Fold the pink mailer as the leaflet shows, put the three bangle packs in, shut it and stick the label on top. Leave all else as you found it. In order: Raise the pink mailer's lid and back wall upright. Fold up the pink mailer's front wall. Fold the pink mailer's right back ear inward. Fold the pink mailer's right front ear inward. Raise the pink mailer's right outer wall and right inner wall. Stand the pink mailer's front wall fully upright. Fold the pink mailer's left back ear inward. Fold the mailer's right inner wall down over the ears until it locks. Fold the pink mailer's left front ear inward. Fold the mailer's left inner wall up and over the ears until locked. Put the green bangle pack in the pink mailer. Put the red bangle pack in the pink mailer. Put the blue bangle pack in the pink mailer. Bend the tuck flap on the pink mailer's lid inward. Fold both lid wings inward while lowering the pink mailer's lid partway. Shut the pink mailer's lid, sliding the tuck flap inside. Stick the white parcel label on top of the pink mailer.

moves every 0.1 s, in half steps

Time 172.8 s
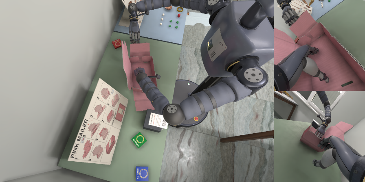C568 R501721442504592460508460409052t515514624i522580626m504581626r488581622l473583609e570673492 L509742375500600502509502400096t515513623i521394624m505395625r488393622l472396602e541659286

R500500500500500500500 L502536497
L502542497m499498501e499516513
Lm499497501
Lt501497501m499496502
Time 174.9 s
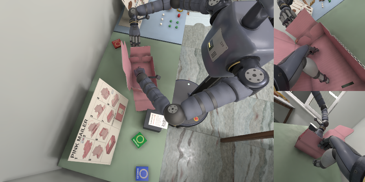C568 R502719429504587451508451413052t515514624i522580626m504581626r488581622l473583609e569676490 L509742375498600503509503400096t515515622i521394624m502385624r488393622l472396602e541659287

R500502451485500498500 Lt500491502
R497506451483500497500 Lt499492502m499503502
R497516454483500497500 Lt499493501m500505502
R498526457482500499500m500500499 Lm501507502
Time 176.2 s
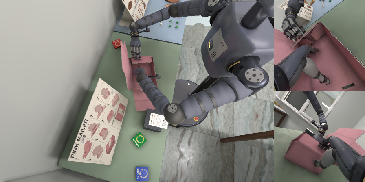C568 R504725410506577436507436424052t515514624i521581626m504579625r488581622l473583609e567686481 L509743376498600503510503401096t516516621i521396625m503386624r488393622l472396602e540660287

Lm503523504
Lt497491502i500497499m503524504
Lm503526504
Lm503527504
Li499500500m503529504
Rm499502501 Lt496491502i500501500m502530503
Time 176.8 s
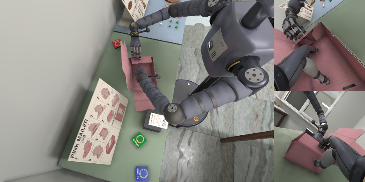C568 R504725410506577436507436424052t515514624i521581626m504580625r488581622l473583609e567686481 L509743376498600503510503401096t516517621i521393624m504387624r488393622l472396602e540660287

Lm502531503
Lt496490502i500501500m502531503
Rm500501500 Lm502530502
Lt496490502m502528502
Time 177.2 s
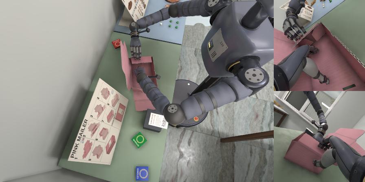C568 R504725410506577436507436424053t515514624i521581626m503581626r488581622l473583609e567686481 L509742376498600504510504401096t515516621i521394624m504395624r488393622l472396602e541660287

Lm502526502
Lt496491502
Rm500499500 Lm501521503
L507542485m501518503
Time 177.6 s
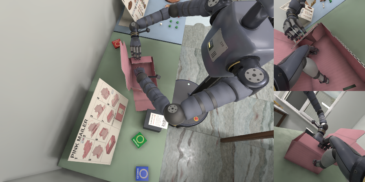C568 R504725410506577436507436424053t515514624i521581626m503582625r488581622l473583609e567686481 L509742376498600504510504401096t515515622i521394624m505401625r488393622l472396602e541660287

Rm501499500 Lm501516503
Lm500514503
Rm501499500 Lm500513503
Rm500498500 Lm500512503
Rm500498500 Lt497493501m500511503
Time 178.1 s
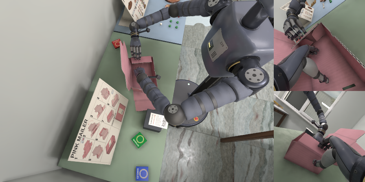C568 R504725410506577436507436424052t515514624i521581626m504581625r488581622l473583609e567686481 L509742376498600504510505401096t514514622i521394624m505400626r488393622l472396602e541660286

Lm500510503
Lm500508503
Lm500507503
Lt498494501m500507503
Lm500506503
Lm500505502
Lm500504502
Rm500498501 Lm500503502
Lm500502502
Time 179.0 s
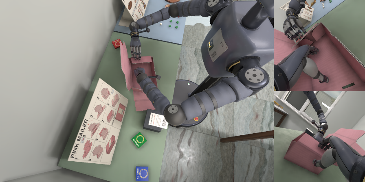C568 R504725410506577436507436424052t515514624i521581626m504581625r488581622l473583609e567686481 L509742375498600504510504401096t514513622i521394624m505399626r488393622l472396602e541660286

Lt499494501m499501502
Lm499500502
Rm501498500 Lm499499502
Rm501498499 Lm499498502
Lm499498502
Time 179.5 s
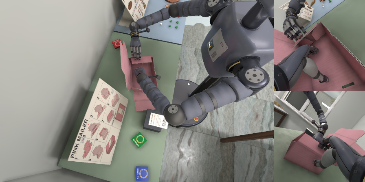C568 R504725410506577436507436424052t515514624i521581626m504580626r488581622l473583609e567686481 L509742375498600503510504401096t514512622i521394624m504398626r488393622l472396602e541659286

Lm499497502
Rm500499500 Lm499496502
Lt500495501m499495501
hold
Lm499494501
Lm499494501
Lm499493501
Rm499500500 Lt501496501
Lm498492500
Lm498491500
Lm498490500
Rm500500501
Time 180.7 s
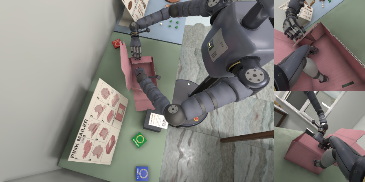C568 R504725410506577436507436424052t515514624i521581626m504580625r488581622l473583609e567686481 L509742375498600503510503401096t514511622i521394624m504396626r488393622l472396602e541659286

R493506500 Lm498489500
hold
Lt502496501m498488499
hold
Lt502497501m498487499
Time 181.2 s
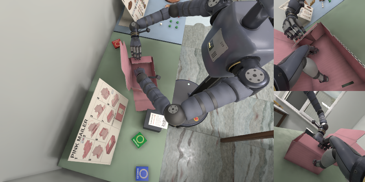C568 R504725410506577436507436424052t515514624i521581626m504580625r488581622l473583609e567686481 L509742375498600503509503400096t514510622i521394624m504395626r488393622l472396602e541659287

hold
Lm499495500
Lt503496502m499500501
Rm501500500 Lm500502502
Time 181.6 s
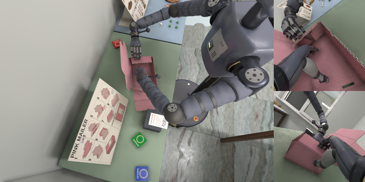C568 R504725410506577436507436424052t515514624i521581626m504581626r488581622l473583609e567686481 L509742375498600501509501400096t514512622i521394624m503383624r488393622l472396602e540659288

Lm500505502
Lt503495501m501506503
Lt503496501m501508503
Rm500499500 Lm501510503
Lt503495501i500501500m501511503
Rm499499500 Lm501513503
Lm501515503
Li500502500m501517503
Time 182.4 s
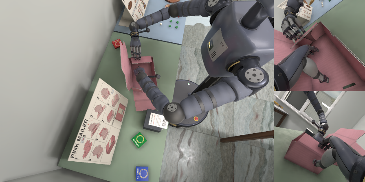C568 R504725410506577436507436424052t515514624i521581626m504581625r488581622l473583609e567686481 L509742376498600501509501400096t515513622i521395624m503384623r488393622l472396602e540659288

Li500504501m501519503
Li500505502m501521504
Li500507502m502523503
Li500508503m502524504
Lt502494501i500509502m502524503
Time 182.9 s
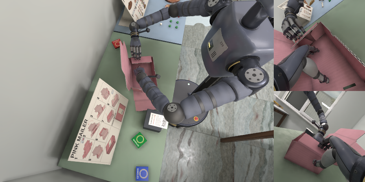C568 R504725410506577436507436424052t515514624i521581626m504581625r488581622l473583609e567686481 L509742376498600502509502400096t515514622i521398625m504389624r488393622l472396602e540659288

Rm500498499 Li499509502m501523503
Li499509502m501523504
Li499511503
hold
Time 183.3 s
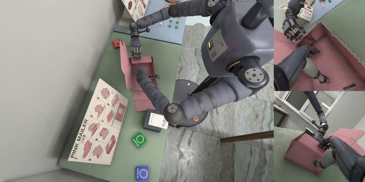C568 R504725410506577436507436424052t515514624i521581626m504581624r488581622l473583609e567686481 L509742376498600503509504400096t515514621i520403627m504394625r488393622l472396602e541660287

Li500506501
Rm499498501 Li500504500
Li500502500
Li500501500
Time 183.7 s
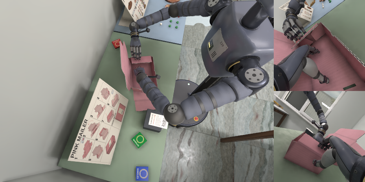C568 R504725410506577436507436424052t515514624i521581626m504580625r488581622l473583609e567686481 L509742376498600504509504400096t515515621i520403626m504394625r488393622l472396602e541660287

Lt501493502
Li501501500
R495506497507500500500t500503500i500499500m500499500r500498500l500498500
R497508493521500501500t500510499i500495499m501497499 Lm500518503
R497510493528500500500t501519497i500490499m501494499
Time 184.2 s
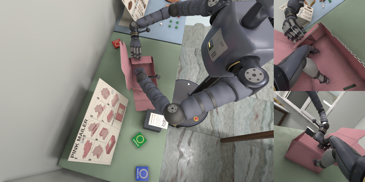C568 R504725410505579439508439421050t515515624i521580626m504580625r488580622l473582609e567685482 L509742376498600504509504401096t515515621i521403626m504395625r488393622l472396602e541660287

R496512500528500500500t500498500i500499500m500498500
R496512507523500500500t499493501m500498500r500499500l499499500 Li500502500m500517503
R494512513516500500500t499490501
R494512513512500500500t500503500i500498500m500499500r500494500l500494500
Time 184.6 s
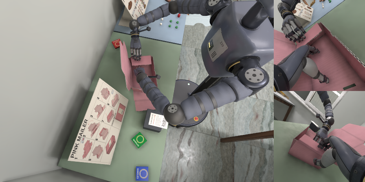C568 R504727410504589455509454411046t515518624i521578625m504580625r488578622l473580609e566681484 L509742376498600504509504400096t515514622i521403626m504394625r488393622l472396602e541660287

R494512510509500501500t501510499i500495500m500497500 Li500502501
R494514506510500499500m500497500
R495516504516500500500r500498499 Li500503501
R496518502522500502500
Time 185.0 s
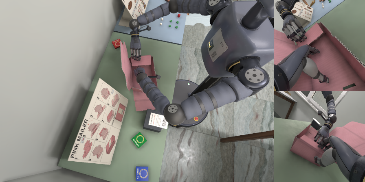C568 R504728412503593463509463408038t516526623i521578626m504580625r488575622l473575609e565680485 L509742376498600504509504400096t515514622i521403626m504394625r488393622l472396602e541660287

R497520498528500500500r500499500
R495522497526502499500
hold
Rr500499500 Li500502500
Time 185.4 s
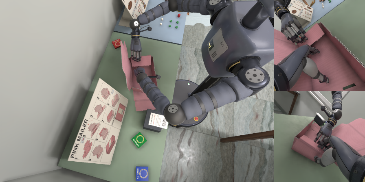C568 R504728411501597476509476403037t516527623i521577625m504580625r488575622l473575609e563677485 L509742376498600504509504401096t514514622i521403626m504394626r488393622l472396602e541660287

hold
hold
Lm501517502
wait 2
Lt502494502
Li500503501
Lt503494501
Lm501516502
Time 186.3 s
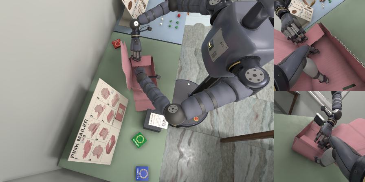C568 R504728411501597475509475404037t516527623i521577625m504580625r488575622l473575609e563677485 L509742376498600504509504401096t514514622i521404627m504395625r488393622l472396602e541660287

hold
hold
Li499503500
Li499502500m501516502
Lm501515502
hold
hold
Li500503501
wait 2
Lm502515503
hold
Lt503495501i500502500
hold
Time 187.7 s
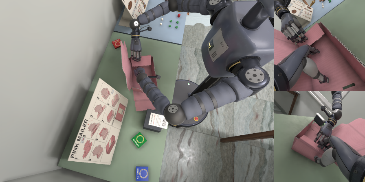C568 R504728411501597475509475404037t516527623i521577625m504580625r488575622l473575609e563677485 L509742376498600503509504400096t515513622i521403626m504394625r488393622l472396602e541660287

hold
hold
Lm501515502
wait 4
Li500503501
hold
Lm501514502
hold
hold
Li500502500
hold
Li500501500
hold
hold
hold
Li500502500
hold
hold
Li499503501
Lt503495501
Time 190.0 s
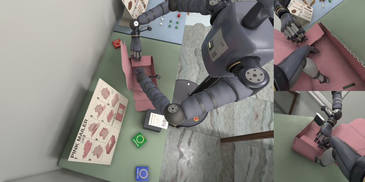C568 R504728411501597475509475404036t516527623i521577625m504580625r488575622l473575609e563677485 L509742376498600503509503400096t515513622i521403626m504394625r488393622l472396602e541660287

Li499504501
Li500504501
hold
hold
Lm501514503
hold
Li500503500
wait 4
Li500503501
Lm501514502
Li500504501
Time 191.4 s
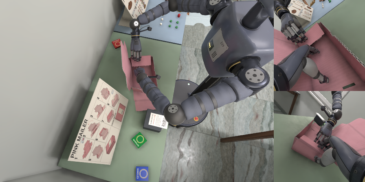C568 R504728411501597475509475404037t516527623i521577625m504580625r488575622l473575609e563677485 L509742376498600503509503400096t515513622i520404626m504394625r488393622l472396602e541660287

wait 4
Li500503501
hold
hold
hold
Li501501500
hold
Lt504495501i501500500
hold
hold
hold
Li500499500
Li500498499
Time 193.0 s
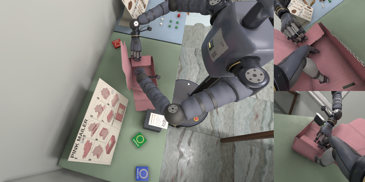C568 R504728411501597475509475404036t516527623i521577625m504580625r488575622l473575609e563677485 L509742376498600503509503400096t515513622i521403627m504393625r488393622l472396602e541660287

Li500497499
hold
hold
Lt503495501m500514502
hold
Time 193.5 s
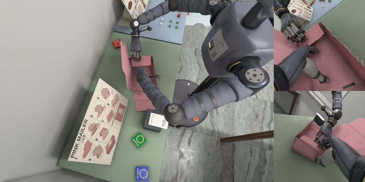C568 R504728411501597475509475404036t516527623i521577625m504580625r488575622l473575609e563677485 L509742376498600503509503400096t515513622i521401626m504393625r488393622l472396602e541660287

hold
hold
Lm501515503
Li501500500
hold
hold
hold
Li500501500
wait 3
Li500502501m500516504
hold
Li500503501
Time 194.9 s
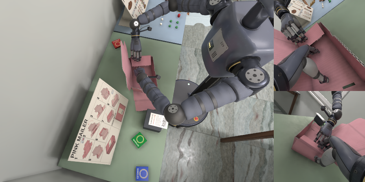C568 R504728411501597475509475403036t516527623i521577625m504580625r488575622l473575609e563677485 L509742376498600503509504400096t515513622i521403626m504393626r488393622l472396602e541660287

hold
hold
Lt504495501i500501500
Lm501515502
hold
hold
hold
hold
hold
Lm500515502
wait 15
Li500501500
Li500501500
hold
Lm501515503
hold
hold
hold
Li500502501
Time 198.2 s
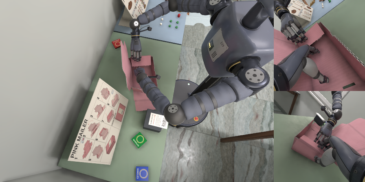C568 R504728411501597475509475404036t516527623i521577625m504580625r488575622l473575609e563677485 L509742376498600503509503400096t515513622i521403626m504393625r488393622l472396602e541660287

hold
hold
Li500499499
Li500498499
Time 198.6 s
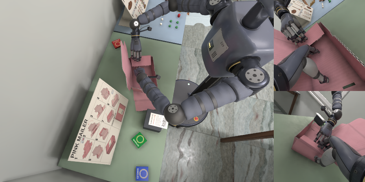C568 R504728411501597475509475404036t516527623i521577625m504580625r488575622l473575609e563677485 L509742376498600503509503400096t515513622i521403626m504393625r488393622l472396602e541660287

hold
Li500501500
Li500502501
hold
Li500502501m501516502
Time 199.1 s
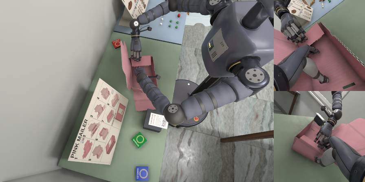C568 R504728411501597475509475404036t516527623i521577625m504580625r488575622l473575609e563677485 L509742376498600503509503400096t515513622i521403627m504393625r488393622l472396602e541660287

Li500499499
hold
Li500498499
Li500501501
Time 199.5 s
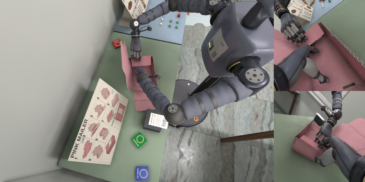C568 R504728411501597475509475404036t516527623i521577625m504580625r488575622l473575609e563677485 L509742376498600503509503400096t515513622i521401626m504393625r488393622l472396602e541660287

Lm501516503
Li500502501
Li501499499
Li501498499
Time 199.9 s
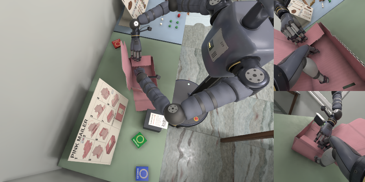C568 R504728411501597475509475404036t516527623i521577625m504580625r488575622l473575609e563677485 L509742376498600503509503400096t515513622i521402626m504393625r488393622l472396602e541660287

Li500497499
Li500501500
Li500502501
hold
hold
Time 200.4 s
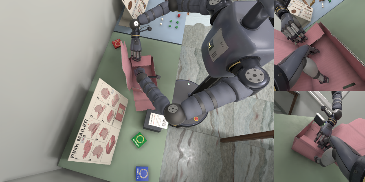C568 R504728411501597475509475404036t516527623i521577625m504580625r488575622l473575609e563677485 L509742376498600503509503400096t515513622i521401626m504393625r488393622l472396602e541660287

Li500499499
Lm500516503
Li500498499
Li499501501
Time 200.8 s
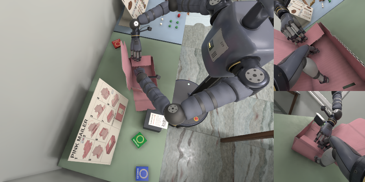C568 R504728411501597475509475404036t516527623i521577625m504580625r488575622l473575609e563677485 L509742376498600503509503400096t515513622i521400625m504393625r488393622l472396602e541660287

Li500498500
Li500495499
Li500494498
Li500493498
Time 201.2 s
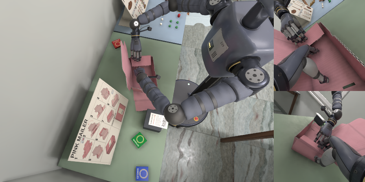C568 R504728411501597475509475404036t516527623i521577625m504580625r488575622l473575609e563677485 L509742376498600503509503400096t515513622i521397625m504393625r488393622l472396602e541660287

hold
Li500499500
Li500501500
hold
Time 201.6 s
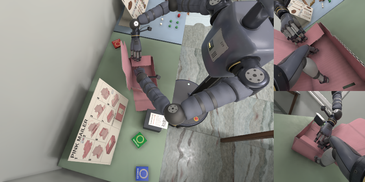C568 R504728411501597475509475404036t516527623i521577625m504580625r488575622l473575609e563677485 L509742376498600503509503400096t515513622i521396625m504393625r488393622l472396602e541660287

hold
hold
hold
hold
hold
hold
hold
hold
hold
Lm501517503
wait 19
R496516502498500496500t499492501i500497500m500495500r500501500l500502500
R498510503490500497500t499488501i500501500m500498500r500505500l500506500e503502502
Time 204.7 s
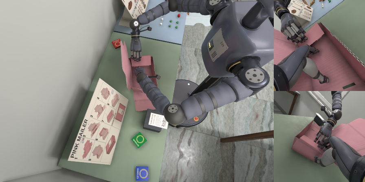C568 R504728411502597474509474404038t516525623i521577625m504579625r488575622l473575609e564678485 L509742376498600503509503400096t515513622i521398625m504393625r488393622l472396602e541660287

R496502502488500497500r500506500
R496496502489500498500r500503500 Lt503495501
R497500498498500499500m500498500
R495508497505500499500
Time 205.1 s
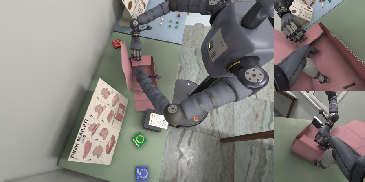C568 R504727411502594467509467406048t515516624i521578625m504578625r488580622l473581609e564678486 L509742376498600503509503400096t516513621i521398625m505394625r488393622l472396602e541660287

R496510500505500499500
R496508507 Lm500517503
R494508513503500499500
R494508513 Lm499517503
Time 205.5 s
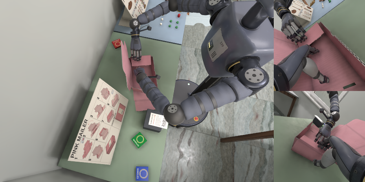C568 R504728412502595470509470405050t515515624i521579625m504581626r488579622l473581609e564677486 L509742376498600503509503400096t516513621i521398625m505394625r488393622l472396602e541660287

R495508516
R494508517i500498500
R494508517i500497500m500494499
R494508517m500492499 Lm500516503
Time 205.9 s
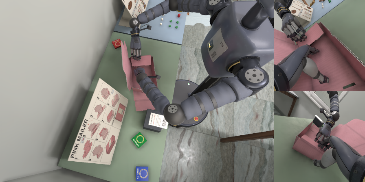C568 R504727414502595470509470405052t515515624i521582626m504583626r488579622l473581609e565677486 L509742376498600503509503400096t515513621i521398625m504394625r488393622l472396602e541660287

Ri500495499m500490498
Ri500494499
Ri500493499m501488497
Rm501488498
Ri500493500m501487498
Rm500487498
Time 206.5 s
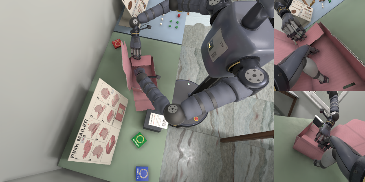C568 R504727414502595470509470405051t515515624i521580625m504582626r488579622l473581609e565677487 L509742376498600503509503400096t515513622i521398625m504393625r488393622l472396602e541660287

Ri500493500m500486497
Rm500486497
Rm500486497
Ri500493499m501485497 Lm500517503
hold
hold
Rm500485496
hold
Ri499494500m500485496
hold
Rm500485497
hold
hold
Ri500495499m501485496
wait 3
Ri500496499
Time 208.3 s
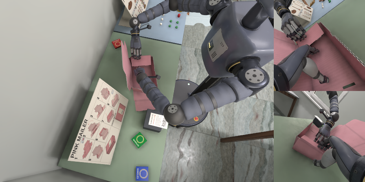C568 R504727414502595469509469405048t515515624i521577625m504579625r488579622l473581609e565677486 L509742376498600503509503400096t515513621i521398625m504393625r488393622l472396602e541660287

hold
Ri500497500
hold
hold
Ri500497500m500484496
hold
Ri500498500
hold
hold
hold
hold
hold
Ri500498500
hold
hold
Ri500499499
hold
Ri500499500
hold
hold
hold
hold
hold
Rm501483496
hold
Ri501499500
hold
hold
Ri500499500
Rm500483496
hold
Ri499499500
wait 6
Ri500499500
Ri500499500
Ri501500500
Ri501500500
hold
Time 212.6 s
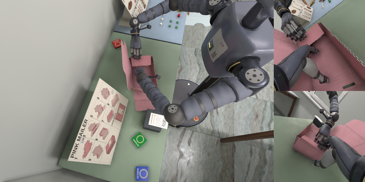C568 R504727414502595469509469405049t515515624i521579625m504579625r488579622l473581609e565677487 L509742376498600503509503400096t515513621i521396625m504394625r488393622l472396602e541660287

Ri499500500
Lm501517502
Rm500482495
hold
Ri500499500
hold
Lm500517503
hold
Ri501499500
hold
hold
hold
hold
Rm501482495
hold
hold
Ri499500500 Lm500518503
hold
hold
hold
hold
Ri500499500
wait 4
Rm500482494
Ri501499500 Lm501518503
hold
hold
Rm501483495
hold
hold
hold
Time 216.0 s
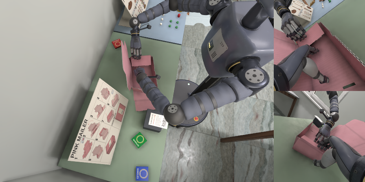C568 R504727414502595469509469405048t515515624i521578625m504578625r488579622l473581609e565677486 L509742376498600503509503400096t515513621i521396625m504393625r488393622l472396602e540660287

Ri499500500m500483496 Lm500518503
hold
hold
hold
hold
hold
Rm501483496
hold
hold
hold
Rm500484496
hold
hold
hold
hold
Ri501499499
hold
hold
hold
Ri500500501
hold
hold
Ri499500500
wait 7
Rm501485496
hold
hold
hold
hold
R495514511
Ri501500500
hold
hold
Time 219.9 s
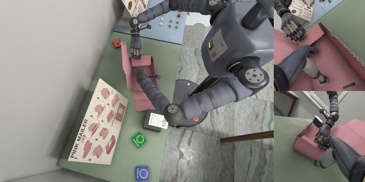C568 R504727414502595469509469405048t515515624i521578625m504578625r488579622l473581609e565677487 L509742376498600503509503400096t515513621i521396625m504394625r488393622l472396602e541660287

hold
hold
hold
Ri499499500
hold
hold
hold
Lm500518503
hold
Rm500485496
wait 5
Ri501499500
hold
hold
Ri500499500
hold
hold
hold
Rm500485497
R495514509t500503500i500498500m500494499r500494500l500494500
R496514507501502498500t501508499i500496499m500497499
